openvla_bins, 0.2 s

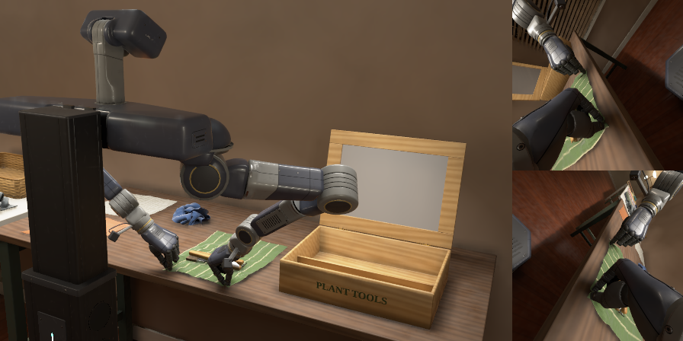R -90 322 1544, 14 83 53, -89 -13 44, 0, tips 14 40 125, 16 52 126, 6 43 68, -10 40 60, -21 40 54. L -271 295 1634, 14 83 53, -89 -13 44, 0, tips 13 -40 125, 16 -53 126, 6 -44 70, -10 -40 62, -21 -39 56. Base. Camera 1538, 2 -97 -25

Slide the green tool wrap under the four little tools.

128 128 128 128 128 128 0 128 128 128 128 128 128 128 128 127 128 128 127 128 128 127 128 128 128 128 128 128 0 128 128 128 128 128 128 128 128 127 128 128 127 128 127 127 128 128 128
